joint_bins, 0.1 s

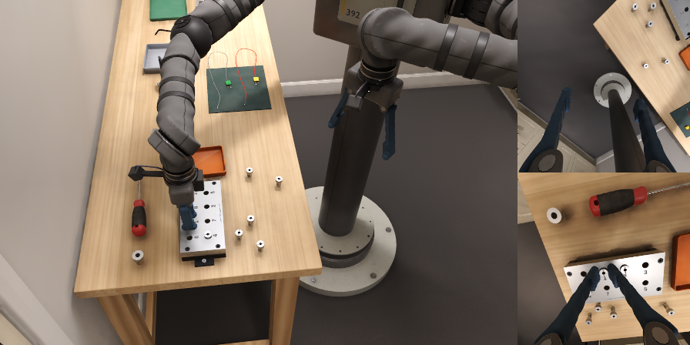R joints 71 21 -72 59 105 -109 123, 668 -180 52, 0 0 -100, -80 -59 0, 17. L joints 101 36 -91 122 -115 109 -142, 403 104 232, 0 0 -100, -22 -98 0, 124. Camera 1118 259 916, -57 -32 -75, -50 87 0

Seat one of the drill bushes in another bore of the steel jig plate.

128 128 128 128 128 128 128 65 128 128 128 128 128 128 128 255
